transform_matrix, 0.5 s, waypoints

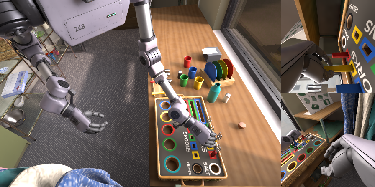R 177 -156 273, 9 72 -69, 96 -25 -14, 26, tips 15 26 125, 22 67 125, 5 67 125, -13 68 122, -33 68 109. L 548 208 134, 56 62 -56, -82 52 -24, 3, tips 14 -34 124, 22 -59 125, 5 -45 63, -12 -43 55, -28 -40 50. Base. Camera 583 -185 851, -54 34 -77, 62 78 -9
right matrix: 0.271 0.958 0.091 0.177 0.648 -0.251 0.719 -0.156 0.712 -0.136 -0.689 0.273; gripper: 0.026; thumb: 0.015 0.026 0.125; index: 0.022 0.067 0.125; middle: 0.005 0.067 0.125; ring: -0.013 0.068 0.122; little: -0.033 0.068 0.109
left matrix: -0.143 -0.819 0.556 0.548 -0.588 0.522 0.618 0.208 -0.797 -0.238 -0.556 0.134; gripper: 0.003; thumb: 0.014 -0.034 0.124; index: 0.022 -0.059 0.125; middle: 0.005 -0.045 0.063; ring: -0.012 -0.043 0.055; little: -0.028 -0.040 0.050
base: 0.000 0.000 0.000

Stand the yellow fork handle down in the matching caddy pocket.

right thumb: 0.015 0.026 0.124; index: 0.022 0.067 0.126; little: -0.032 0.068 0.109
left matrix: -0.144 -0.819 0.556 0.549 -0.588 0.523 0.618 0.208 -0.796 -0.238 -0.556 0.101; gripper: 0.000; thumb: 0.020 -0.058 0.114; index: 0.020 -0.036 0.114; ring: -0.012 -0.042 0.056; little: -0.027 -0.040 0.051
